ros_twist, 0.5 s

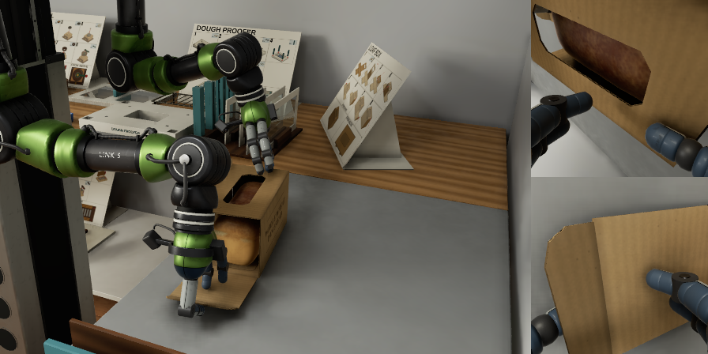R 456 -210 20, 0 29 -96, -11 95 29, 54, tips 0 -33 130, 12 29 146, -12 47 147. L 453 69 136, 44 -52 -73, -9 79 -61, 48, tips 0 27 127, 12 -30 146, -12 -47 146. Base. Camera 797 -861 548, -32 86 -40, 93 36 2

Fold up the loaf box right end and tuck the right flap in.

right_twist: {linear: {x: -0.004, y: 0.040, z: 0.003}, angular: {x: -0.44, y: -0.05, z: -0.01}}
right_gripper: {position: 0.055}
right_thumb: {thumb_x: 0.000, thumb_y: 0.000, thumb_z: 0.000}
right_index: {index_x: 0.000, index_y: 0.007, index_z: 0.003}
right_middle: {middle_x: 0.000, middle_y: 0.000, middle_z: 0.000}
left_twist: {linear: {x: 0.000, y: 0.000, z: 0.000}, angular: {x: 0.00, y: 0.00, z: 0.00}}
left_gripper: {position: 0.054}
left_thumb: {thumb_x: 0.000, thumb_y: 0.000, thumb_z: 0.000}
left_index: {index_x: 0.000, index_y: 0.000, index_z: 0.000}
left_middle: {middle_x: 0.000, middle_y: 0.000, middle_z: 0.000}
cmd_vel: {linear: {x: 0.000, y: 0.000}, angular: {z: 0.000}}
